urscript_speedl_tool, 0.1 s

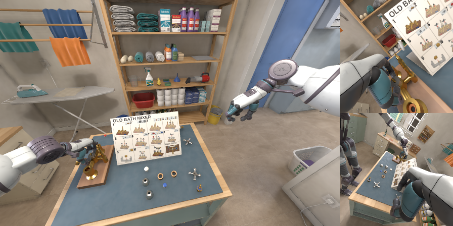R 330 359 428, 1 100 0, -100 1 -5, 14, tips 24 34 133, 26 82 135, 8 54 93. L -459 598 387, 0 100 -1, -2 -1 -100, 17, tips 24 -32 134, 26 -82 135, 9 -56 78. Base. Camera 706, 0 59 81, 100 0 0

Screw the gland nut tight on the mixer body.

speedl(in_tool([0.000, 0.000, 0.000, 0.00, 0.00, 0.00]), a=5) # right
rq_move(225) # right
set_thumb([0.000, 0.000, 0.000]) # right
set_index([0.000, 0.000, 0.000]) # right
set_middle([0.000, 0.000, 0.000]) # right
speedl(in_tool([0.001, 0.001, -0.003, 0.01, 0.01, -0.21]), a=5) # left
rq_move(218) # left
set_thumb([0.000, 0.000, 0.000]) # left
set_index([0.000, 0.000, 0.000]) # left
set_middle([0.000, 0.000, 0.000]) # left
set_base([0.000, 0.000, 0.00])
